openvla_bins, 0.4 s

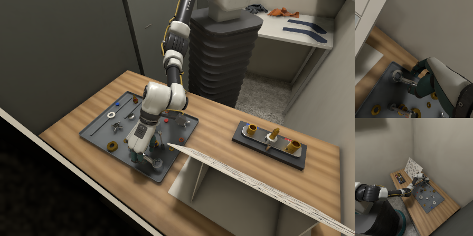R -108 129 575, 0 62 78, -54 66 -53, 31, tips 15 24 124, 24 70 125, 7 70 126, -10 40 66, -21 39 60. Base. Camera 589, -4 -65 -76

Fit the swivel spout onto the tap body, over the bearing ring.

125 144 146 128 121 119 83 128 128 128 128 128 128 128 128 128 128 128 128 128 128 128 128 128 128
